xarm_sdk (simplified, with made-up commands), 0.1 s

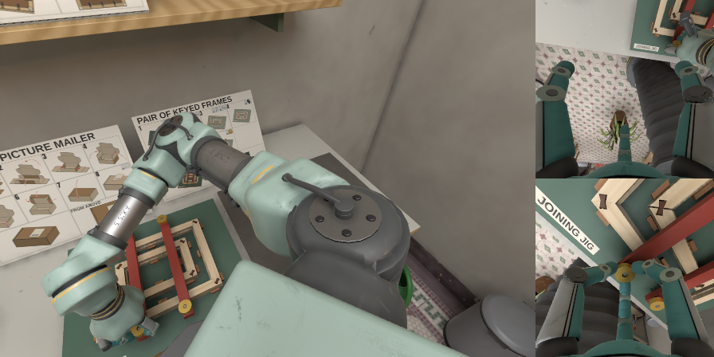R 381 -106 72, -1 0 -100, -30 -95 0, 24, tips 0 -20 146, 17 10 146, -16 10 147. L 444 86 345, 0 0 -100, 0 -100 0, 142, tips 0 82 147, 71 -41 147, -71 -41 147. Base. Head -65 44. Camera 61 -75 684, 30 -65 -70, -91 -42 0
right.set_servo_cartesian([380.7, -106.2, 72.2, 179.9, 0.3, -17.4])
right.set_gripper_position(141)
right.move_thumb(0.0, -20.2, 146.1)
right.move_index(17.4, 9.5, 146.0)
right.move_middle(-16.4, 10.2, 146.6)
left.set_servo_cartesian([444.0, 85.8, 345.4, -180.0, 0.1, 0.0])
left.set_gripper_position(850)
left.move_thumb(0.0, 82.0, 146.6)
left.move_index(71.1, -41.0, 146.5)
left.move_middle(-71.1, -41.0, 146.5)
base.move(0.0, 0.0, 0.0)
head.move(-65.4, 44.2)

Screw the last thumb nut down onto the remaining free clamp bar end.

right.set_servo_cartesian([380.6, -105.9, 72.0, 179.9, 0.3, -53.9])
right.set_gripper_position(54)
right.move_thumb(0.0, -10.5, 141.6)
right.move_index(4.5, 3.4, 140.0)
right.move_middle(-3.5, 0.5, 139.7)
base.move(0.1, -0.1, 0.0)
